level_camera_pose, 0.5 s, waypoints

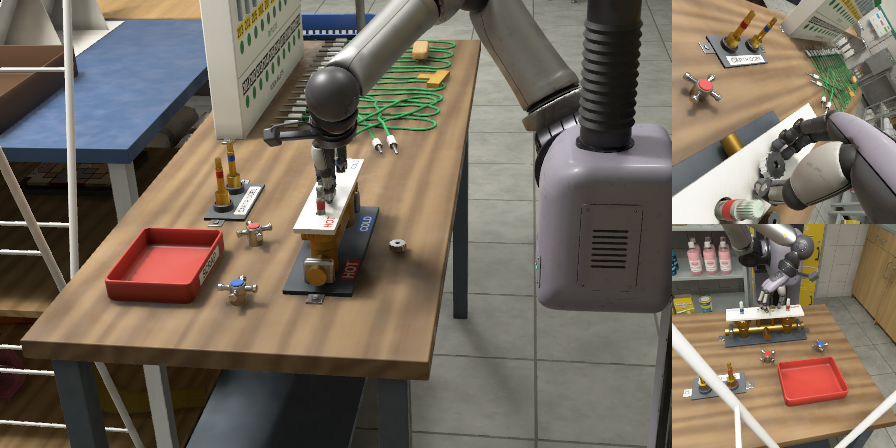R -46 582 1294, 1 100 0, -6 0 100, 32, tips 12 17 105, 20 62 106, 5 62 106, -8 34 55. Base. Camera 1495, -3 44 90, 100 6 0
R489646574501600500494500600032t500500500i500500500m500500500r500500500 B500500500

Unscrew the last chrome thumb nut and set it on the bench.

R489646574500600500574500567019t500506500i500492500m501494500r500500499
